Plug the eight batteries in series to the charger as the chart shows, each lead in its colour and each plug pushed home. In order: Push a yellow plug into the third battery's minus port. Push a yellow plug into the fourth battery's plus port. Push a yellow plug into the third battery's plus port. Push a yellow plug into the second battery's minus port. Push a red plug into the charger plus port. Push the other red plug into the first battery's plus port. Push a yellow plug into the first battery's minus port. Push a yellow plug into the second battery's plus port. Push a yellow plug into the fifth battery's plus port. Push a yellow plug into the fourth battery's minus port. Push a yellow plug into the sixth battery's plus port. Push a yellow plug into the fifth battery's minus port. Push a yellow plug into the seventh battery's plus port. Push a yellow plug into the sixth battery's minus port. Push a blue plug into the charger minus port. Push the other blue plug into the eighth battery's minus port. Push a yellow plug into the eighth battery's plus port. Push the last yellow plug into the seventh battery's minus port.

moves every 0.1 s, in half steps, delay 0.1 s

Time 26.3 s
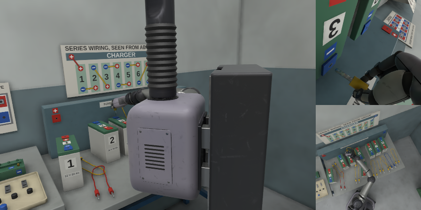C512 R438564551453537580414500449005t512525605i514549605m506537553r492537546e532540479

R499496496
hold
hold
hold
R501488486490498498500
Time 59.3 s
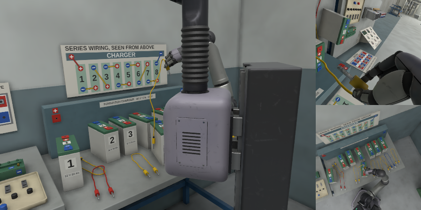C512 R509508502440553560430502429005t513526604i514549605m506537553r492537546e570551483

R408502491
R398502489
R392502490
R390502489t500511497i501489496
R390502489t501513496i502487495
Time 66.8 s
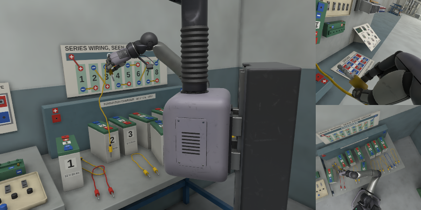C512 R450509485440553560430502429005t514526604i514549605m506537553r492537546e544530496

hold
hold
hold
hold
hold
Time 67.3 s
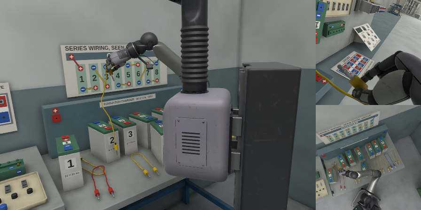C512 R450509485440553560430502429005t514526604i514549605m506537553r492537546e544530496

hold
hold
hold
hold
hold
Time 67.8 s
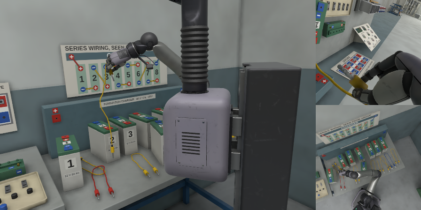C512 R450509485440553560430502429005t514526604i514549605m506537553r492537546e544530496

hold
hold
hold
hold
hold
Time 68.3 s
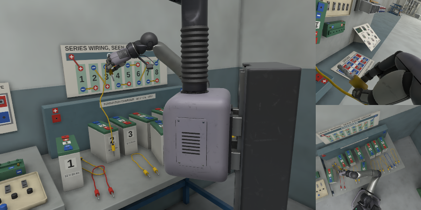C512 R450509485440553560430502429005t514526604i514549605m506537553r492537546e544530496

hold
hold
hold
hold
hold
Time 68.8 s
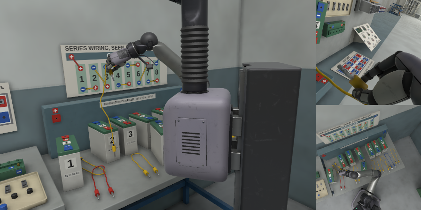C512 R450509485440553560430502429005t514526604i514549605m506537553r492537546e544530496

hold
hold
hold
hold
hold
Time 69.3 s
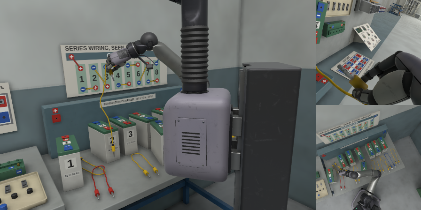C512 R450509485440553560430502429005t514526604i514549605m506537553r492537546e544530496

hold
hold
hold
hold
hold
hold
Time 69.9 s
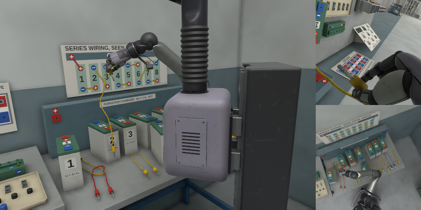C512 R450509485440553560430502429005t514526604i514549605m506537553r492537546e544530496

hold
hold
R495500511502500500500
R491504531503500503500
R484510560505500505500
R480518588506500508500
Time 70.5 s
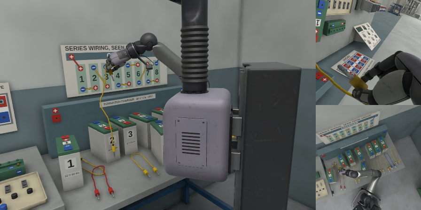C512 R449509488440552561430502429005t514526604i514549605m506537553r492537546e544530496

R482534615503500505500
R487550630496500501500
R493568638487500495500t501511497i501490496
R498580637480500489500t501514496i501487495
R495592632480500489500t501511496i501490496
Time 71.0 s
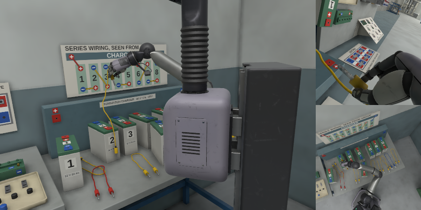C512 R446518512439554559430500428005t514526604i514549605m506537553r492537546e548533495

R490598627485502493500t500510497i501491497
R485606622500502502500
R478610616513502513500t500511497i501489496
R471616608529500525500t501513496i502487495
R465620601538500531500t501515495i503485494
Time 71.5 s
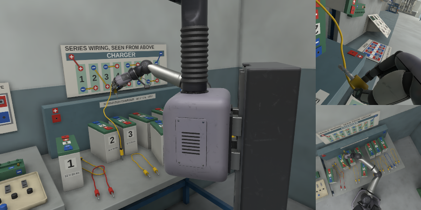C512 R443539537439556556431497428005t514526604i513549605m506537553r492537546e546535496

R466620587538502529500t501517494i503483493
R469614571534504524500t502520493i504481492
R478594550524506514500t502522492i504479491
R486570534
R492540517t501518493i503482492
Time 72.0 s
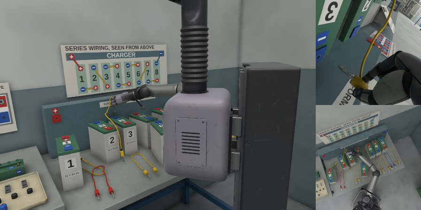C512 R436561552432532566431500428004t514527604i513549605m506537553r492537546e541536497

Rt500511497i502488496
Rt500509497i500490496
Rt504508498i495490496
Ri499490496
hold
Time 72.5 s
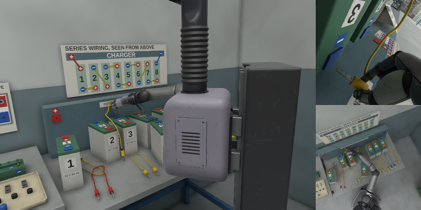C512 R436564554432531567430501429005t513526604i514549605m506537553r492537546e539537497

hold
hold
hold
R501496496
Rt500511497i501492497
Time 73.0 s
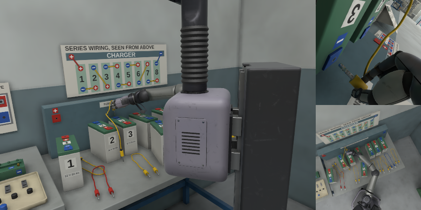C512 R435564554432531567430501429006t515525605i513549605m506537553r492537546e539537497

hold
hold
hold
hold
hold
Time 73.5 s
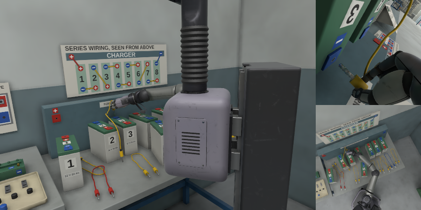C512 R436564554432531567430501429005t514526604i513549605m506537553r492537546e539537497

hold
hold
hold
hold
hold
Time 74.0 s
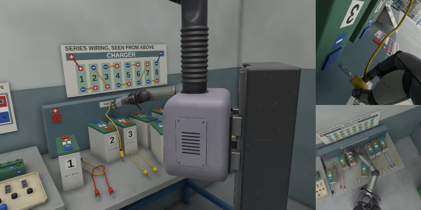C512 R436564554432531567430501429005t514526604i513549605m506537553r492537546e539537497

hold
hold
hold
hold
hold
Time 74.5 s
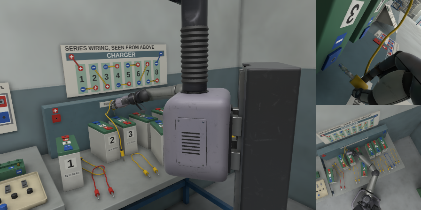C512 R436564554432531567430501429005t514526604i513549605m506537553r492537546e539537497

Rt499510497
hold
hold
hold
hold
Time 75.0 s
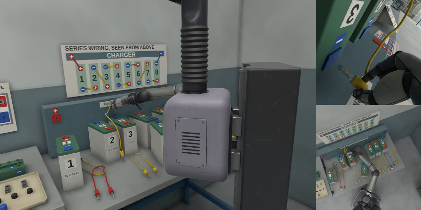C512 R436564554432531567430501429005t513526604i513549605m506537553r492537546e539537497

hold
hold
hold
hold
hold
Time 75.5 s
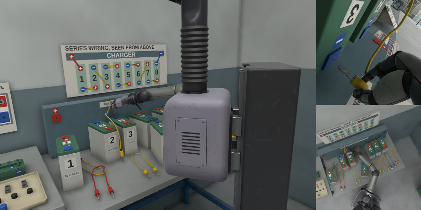C512 R436564554432531567430501429005t513526604i513549605m506537553r492537546e539537497

hold
hold
hold
hold
hold
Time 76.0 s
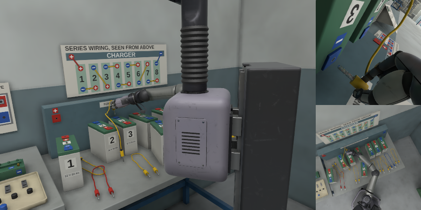C512 R436564554432531567430501429005t513526604i513549605m506537553r492537546e539537497

hold
hold
hold
hold
hold
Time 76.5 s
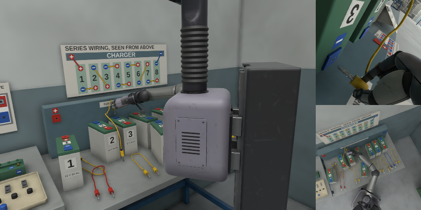C512 R436564554432531567430501429005t513526604i513549605m506537553r492537546e539537497

hold
hold
hold
hold
hold
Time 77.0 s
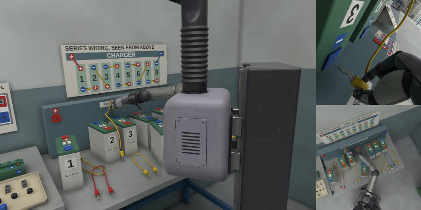C512 R436564554432531567430501429005t513526604i513549605m506537553r492537546e539537497

R503500495496500499500
R506502493494500499500
R506506493492500498500
R505508495
R503514497
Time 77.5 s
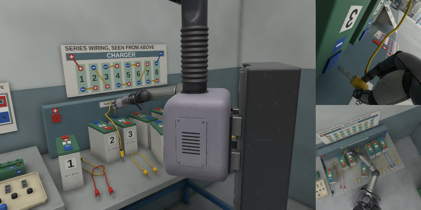C512 R436565553433533566430500429005t513526604i513549605m506537553r492537546e540537497

R500516498
R500512498
hold
hold
Rt502510497
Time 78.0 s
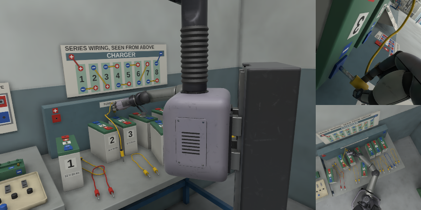C512 R437568553433534566430499429005t513526604i513549605m506537553r492537546e539537497

hold
hold
R506500491495500495500
R513502487489500487500
R511506486482500481500i502490497
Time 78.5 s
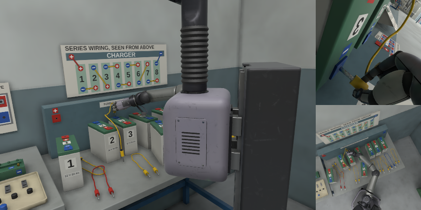C512 R437568552433536565430499429005t513526604i513549605m506537553r492537546e540537497

R508512494477500476500
R502516498475500474500
R500520500477500474500
R500516500484500480500t502511497i502488496
hold
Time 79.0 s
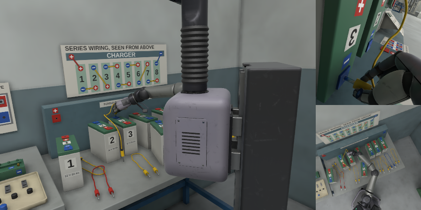C512 R439571551440555558430499428005t513526604i514550605m506537553r492537546e537536498

Rt502514496i502486495
Rt503516495i502484493
Rt503518494i502481492
Rt504520492i503479490
R500502500500500500500t504522491i502477489
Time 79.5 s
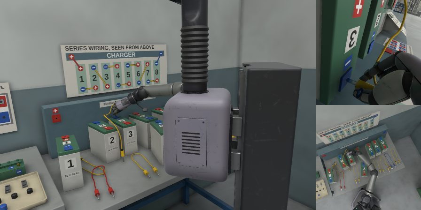C512 R438572551442558557430500428004t513527604i517549606m506537553r492537546e535535498

R502500500
R500492500t505522491
R498490500
Rt504519493i503481492
R498492498t503512496i502488495
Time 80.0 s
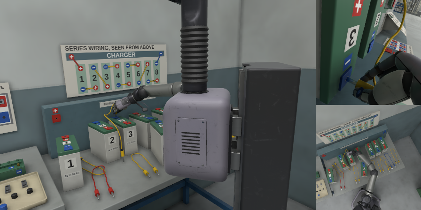C512 R438571552442559556430500428004t513527604i514549605m506537553r492537546e535535498

Rt502510497i501490496
hold
Rt502510497
hold
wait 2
R501498496
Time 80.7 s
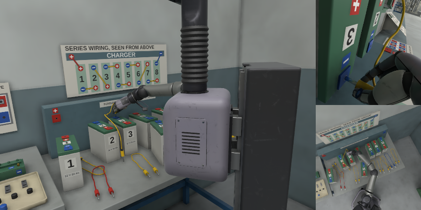C512 R438571552442559557430500428005t513526604i513549605m506537553r492537546e535535498

R501500496
R501504496
R499510496
R499516496
R499518496t503512497
